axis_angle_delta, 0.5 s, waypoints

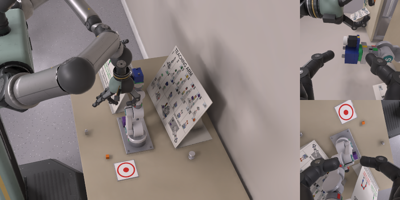R 436 -214 363, -1 0 -100, -93 36 1, 30, tips 0 -25 129, 23 102 129, 0 23 131, -23 96 135. L 481 -50 423, 14 -99 0, 1 0 -100, 52, tips 0 36 145, 23 -103 129, 0 -34 147, -23 -102 129. Base. Camera 213 -1231 1432, 22 67 -71, 96 -29 3

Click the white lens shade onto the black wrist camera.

right position: -1.7 -4.0 -4.3; rotation: 0.01 -0.02 1.00 18.6; gripper: 3.0; thumb: 0.0 0.0 0.0; index: 0.0 0.0 0.1; middle: 0.0 0.0 0.0; ring: 0.0 0.5 -0.4
left position: 0.1 -0.8 -0.1; rotation: 0.06 0.06 1.00 0.2; thumb: 0.0 0.0 0.0; index: 0.0 0.0 0.0; middle: 0.0 0.0 -0.1; ring: 0.0 0.0 0.0
base: 0.0 0.0 0.0
